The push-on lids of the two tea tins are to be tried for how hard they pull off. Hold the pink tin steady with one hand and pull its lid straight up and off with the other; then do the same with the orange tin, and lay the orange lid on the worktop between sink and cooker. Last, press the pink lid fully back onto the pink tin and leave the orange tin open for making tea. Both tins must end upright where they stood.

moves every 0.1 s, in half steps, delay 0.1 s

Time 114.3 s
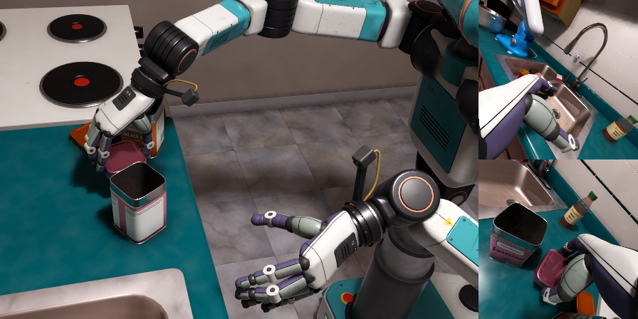C542 R459658432499600500418500443075t516505623i521595621m504595623r487594620l472590603e525622514 L515633359408534519520500598093t515510622i521396619m504395623r487394620l472399599e634647345

R520418455500486500500
R534446433500482500500t500550485m501482499
R538474425500482500500
R536494431500484500500
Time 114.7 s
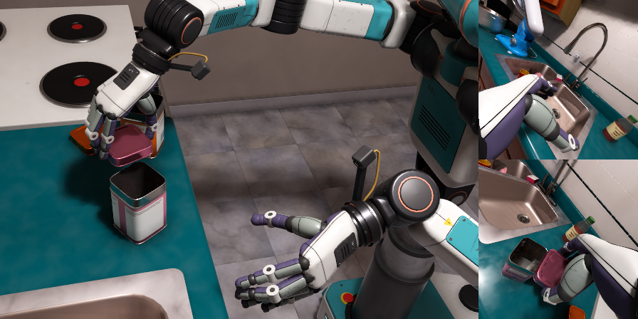C542 R464643421500600500425500434075t515505623i521595622m504595623r487594620l472590603e528614504 L515633360408534519520500598093t515510622i521396619m504395623r487394620l472399599e634647345

R531502444500486500500e513496461
R526502458500490500500
R516500473500492502500
R507502489
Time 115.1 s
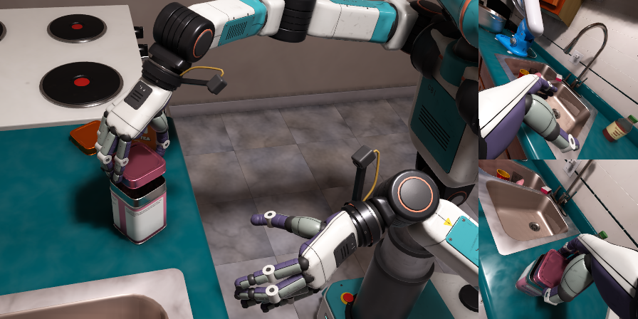C542 R470643410500600500431500427075t514505623i521595622m504595623r487594620l472590603e531613494 L514633359408534519520500598093t515510622i521396619m504395623r487394620l472399599e633647345

L502498502
R502498500
L500500500
R500498502 L500500500
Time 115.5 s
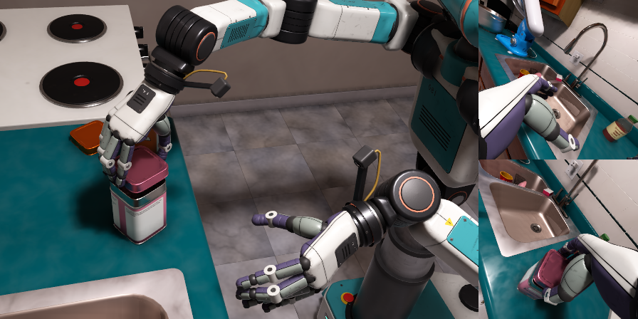C542 R471643408499600500432500426075t514505623i521595622m504595623r487594620l472590603e532614493 L515633359408534519520500598093t515510622i521396619m504395623r487394620l472399599e634647345

R500498506494500500500
R499502510486500499500 L500498502
R499504514482500499500t503550485
R501502514480498498500 L502498500
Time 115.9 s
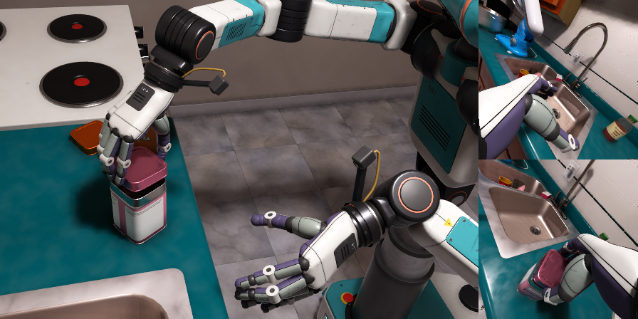C542 R471644410500600493432495427075t514505623i521595622m505595623r487594620l472590603e530615497 L514633360408534519520500598093t515510622i521396619m504395623r487394620l472399599e634647345

R501502512480498498500
R501502510484500499500
R499506508490500499500
R502512504
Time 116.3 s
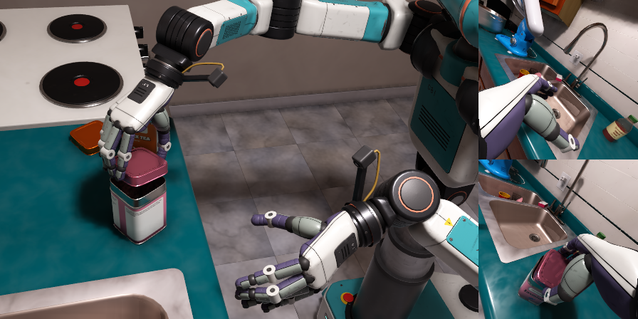C542 R470645412501598481433486427075t514505623i521595622m505595623r487594620l472590603e527620507 L515633359408534519520500598093t515510622i521396619m504395623r487394620l472399599e634647345

R502514500498500500500
R500510496
R500504494
R501500490
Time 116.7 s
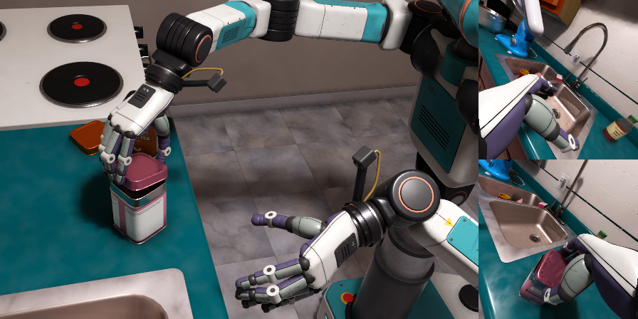C542 R470647411501598479433485428075t514505623i521595622m504595623r487594620l472590603e526622509 L515633359408534519520500598093t515510622i521396619m504395623r487394620l472399599e634647345

R501500486502500500500
R501500482504500500500
R501502482508500501500t504550485m500482499
R503504484516500501500
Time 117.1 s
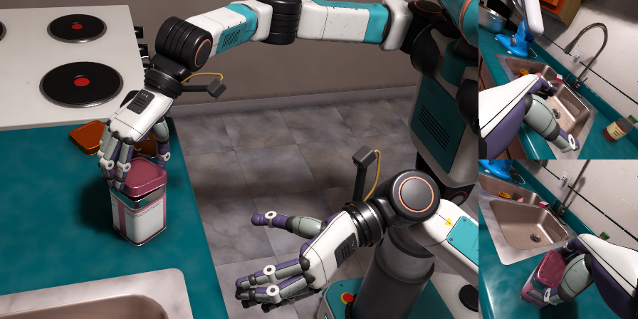C542 R471648408501598481433487427075t514505623i521595622m504595623r487594620l472590603e527622505 L515633359408534519520500598093t515510622i521396619m504395623r487394620l472399599e634647345

R503506488520500502500
R501508488522500502500
R501508492518500501500
R500508498512500501500
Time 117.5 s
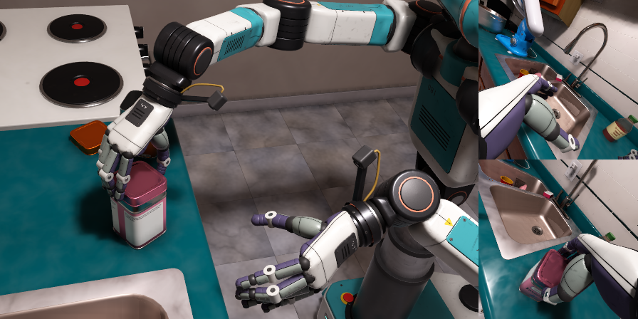C542 R471650406500600496433497426075t515505623i521595622m504595623r487594620l472590603e530618495 L515633359408534519520500598093t515510622i521396619m504395623r487394620l472399599e634647345

R500506504
R502500504
hold
L500500500
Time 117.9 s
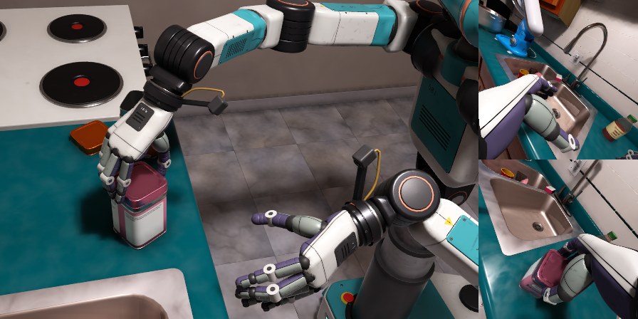C542 R471651407500600500433500426075t515505623i521595621m504595623r487594620l472590603e532618492 L515633360408534519520500598093t515510622i521396619m504395623r487394620l472399599e634647345

hold
L502498500
hold
hold
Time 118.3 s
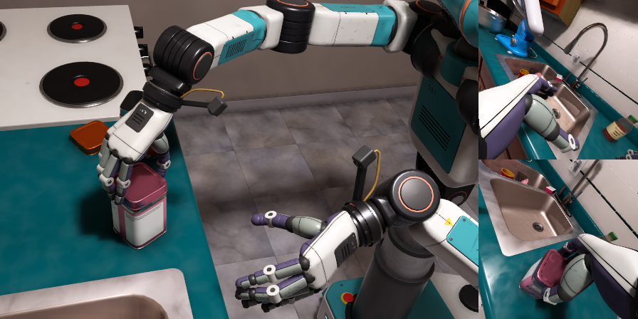C542 R471651406500600500433500426075t515505623i521595621m504595623r487594620l472590603e532618492 L515633359408534519520500598093t515510622i521396619m504395623r487394620l472399599e634647345

R500498504 L500500502
hold
hold
L500498500
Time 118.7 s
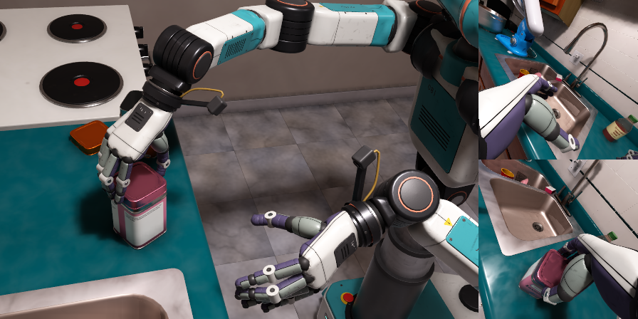C542 R471651407500600500433500426075t515505623i521595621m504595623r487594620l472590603e531618492 L515633359408534519520500598093t515510622i521396619m504395623r487394620l472399599e634647345

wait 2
R501500506
R501502508
R499504510
R499506510
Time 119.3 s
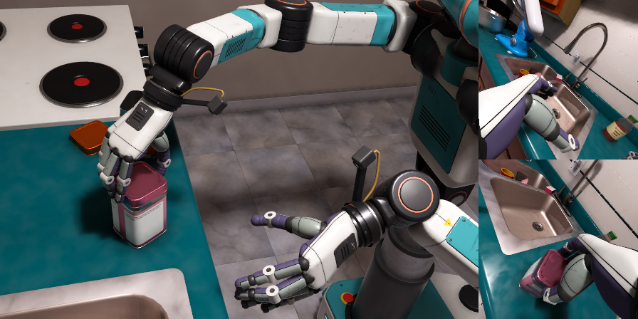C542 R471651407500600500433499426075t516505623i521595621m504595623r487594620l472590603e531618494 L515633359408534519520500598093t515510622i521396619m504395623r487394620l472399599e633647345

R501508506t501549485i500470501
R502512502e498498506
R500518502
R500524502
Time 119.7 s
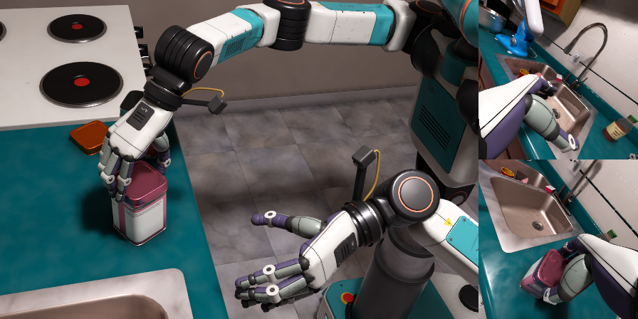C542 R471652409499600499433499426075t515505623i521595621m504595623r487594620l472590603e530618495 L515633360408534519520500598093t515510622i521396619m504395623r487394620l472399599e633647345

R500528502
R500532502t504551485i499471501m500483499r500494501
hold
R500528500 L498500500
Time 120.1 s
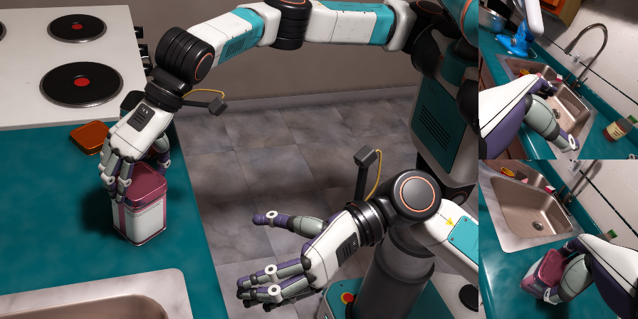C542 R471652408499600499433499426075t515506623i521596621m504596623r487595620l472590603e530618495 L515633359408534519520500598093t515510622i521396619m504395623r487394620l472399599e634647345

R498520502 L494500500
R498508502 L494500500
R498498502
R500490502
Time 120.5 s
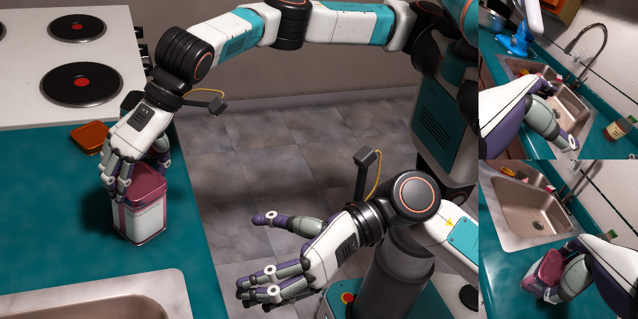C542 R471652409500600500433500426075t515506623i521597621m504597623r487596620l472590603e530618495 L515633359408534519520500598093t515510622i521396619m504395623r487394620l472399599e633648345

R500484500
R502482500t502550485r501494501
R504488498
hold
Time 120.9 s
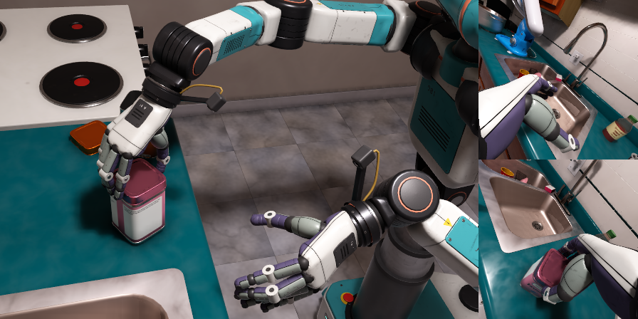C542 R470650409500600500433500426075t516506623i521596621m504596623r487595620l472590603e530617495 L515633359408534519520500598093t515510622i521396619m504395623r487394620l472399599e633647345

R500496500
hold
hold
hold
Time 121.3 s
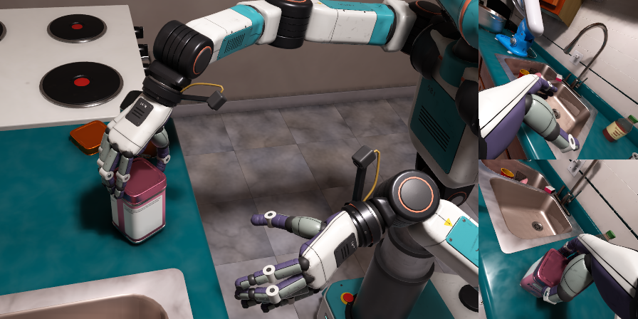C542 R470650409500600500433500426075t516506623i521596621m504596623r487595620l472590603e530617495 L515633359408534519520500598093t515510622i521396619m504395623r487394620l472399599e633647345

R502504500
R502510500
R500510502
R502504502t501539492i500477503m500487500r500496500l500499501
R502500500t500514499i500493501m500496500r500499500l500500501
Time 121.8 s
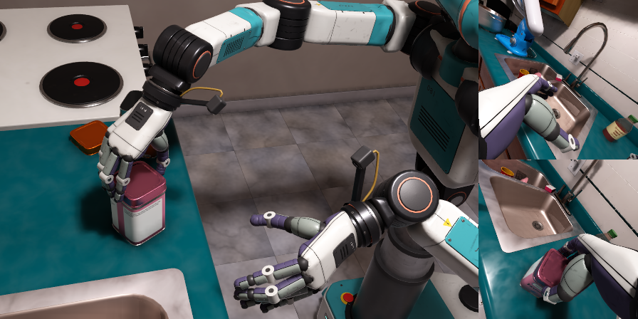C542 R470652409500600500433500426075t516506623i521596621m504596623r487595620l472590603e530618495 L514633360408534519520500598093t515510622i521396619m504395623r487394620l472399599e633647345

R500502500t500499500i500501500m500501500r500501500 L500500500
R502502498l500502499 L500500500
Rm500501500r500501500l500504498 L502498500
Rt500501500i500501500m500501500r500501500
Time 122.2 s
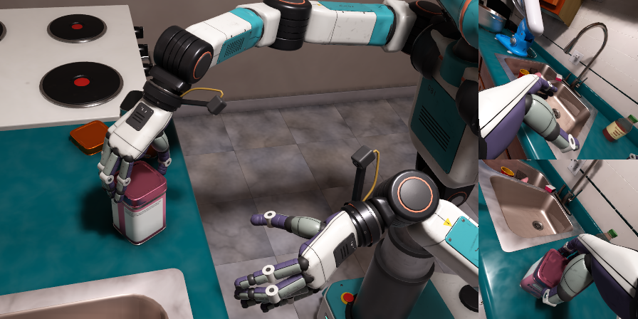C542 R470652409500600500433500426080t516503623i521598621m504598623r487596620l472590604e530618495 L514633360408534519520500598093t515510622i521396619m504395623r487394620l472399599e633647345

Rt500498500i500502499m500503500r500503500l499504498
Rt500493499i500504498m500507500r500507500l500504498
R500500502t500487499i500504499r501504501l500505497 L500500502
R498498500t500488499r501502500l500505497
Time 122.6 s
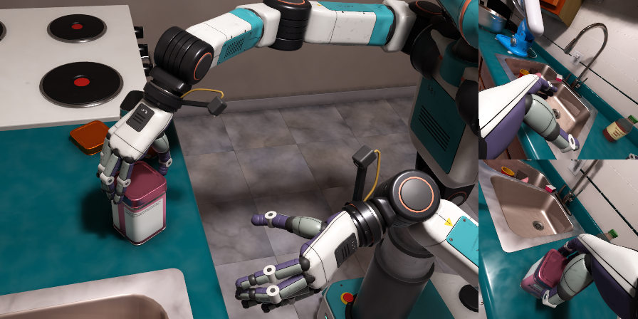C542 R471652408500600500433500426085t515501622i521601620m504601623r487600620l471596602e530619495 L515633359408534519520500598093t515510622i521396619m504395623r487394620l472399599e634647345

R496494498t500493500r500503499l500504498
R498476498r500503499l500502499
R504456502
R519438514l500501500
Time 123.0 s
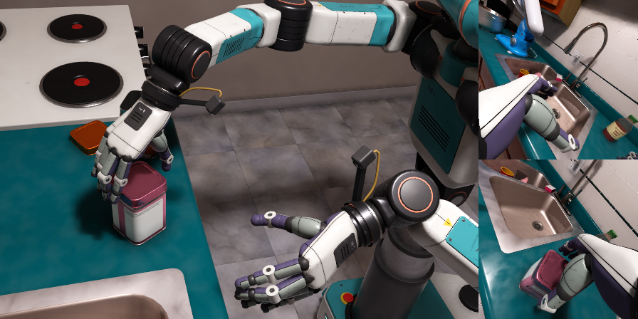C542 R470650408500600500433500426093t515489622i521603619m504605623r488605619l471601599e531618494 L515633359408534519520500598093t515510622i521396619m504395623r487394620l472399599e633647345

R534432527t500501500
R549440540e488462567
R558456547
R557468545
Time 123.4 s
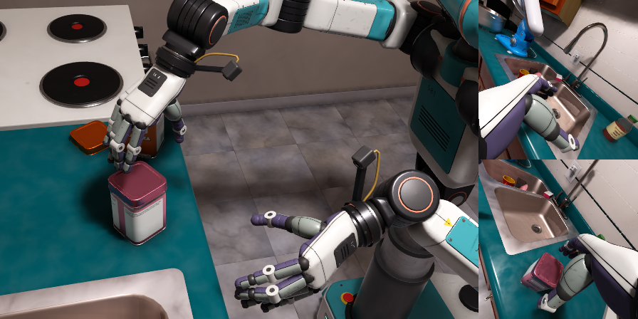C542 R477637414499600499433499426093t515490622i521603619m504605623r488605619l471602598e529610503 L515633360408534519520500598093t515510622i521396619m504395623r487394620l472399599e633647345

R549472538
R540478529 L502498500
R530482523
R515492513 L498500500
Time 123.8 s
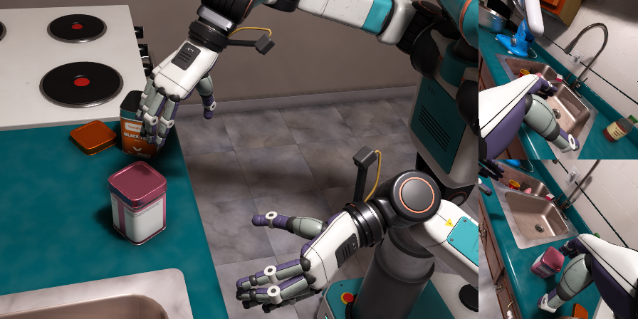C542 R487631422499600499433499426093t515490622i521603619m504605623r488605619l471602598e528607516 L515633359408534519520500598093t515510622i521396619m504395623r487394620l472399599e634647345

R501498506 L498500500
hold
hold
hold
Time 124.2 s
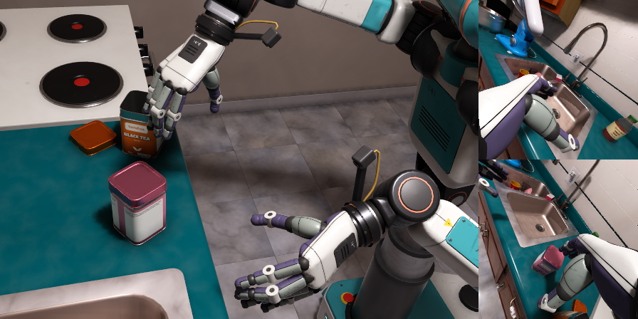C542 R489630424500600500433499426093t515490622i521603619m504605623r488605619l471602598e528607518 L515633359408534519520500598093t515510622i521396619m504395623r487394620l472399599e633648345

hold
R504498496
R504498494
hold
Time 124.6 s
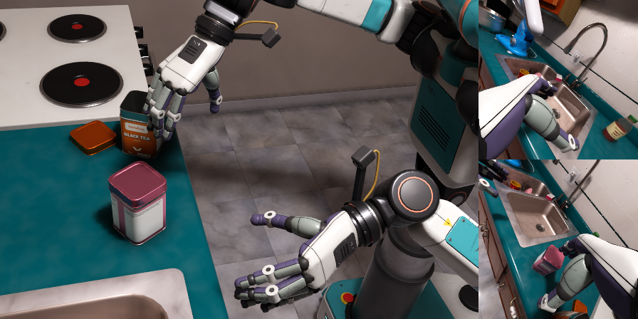C542 R489630424500600500433500426093t515490622i521603619m504605623r488605619l471602598e528607518 L515633359408534519520500598093t515510622i521396619m504395623r487394620l472399599e633647345

hold
R500500502
hold
hold
hold
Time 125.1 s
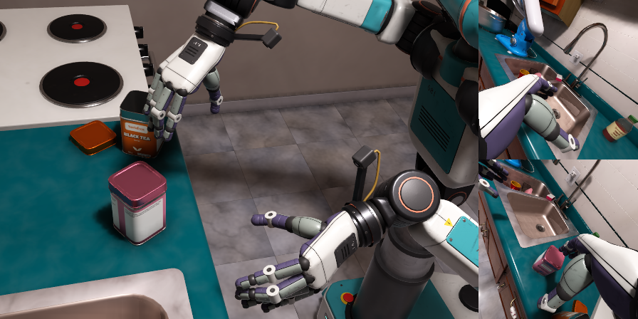C542 R489630423500600500433500426093t515490622i521603619m504605623r488605619l471602598e528607517 L515633359408534519520500598093t515510622i521396619m504395623r487394620l472399599e633647345

hold
hold
hold
R500500498 L500500500
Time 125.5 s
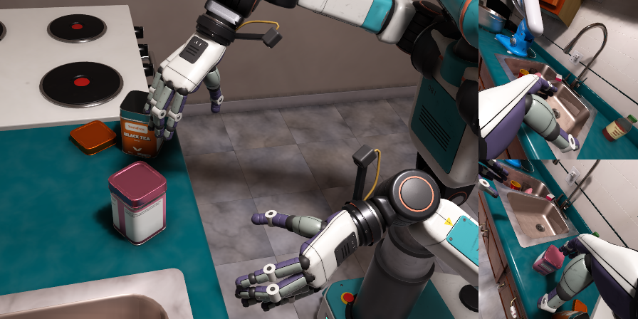C542 R489630424500600500433500426093t515490622i521603619m504605623r488605619l471602598e528607518 L515633360408534519520500598093t515510622i521396619m504395623r487394620l472399599e633647345

hold
L502498500
hold
hold
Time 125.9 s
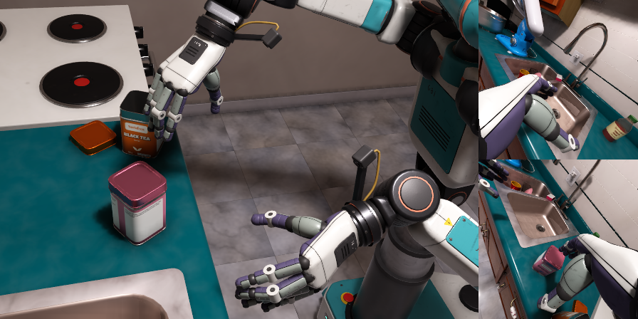C542 R489630423500600500433500426093t515490622i521603619m504605623r488605619l471602598e528607517 L515633360408534519520500598093t515510622i521396619m504395623r487394620l472399599e633647345

hold
hold
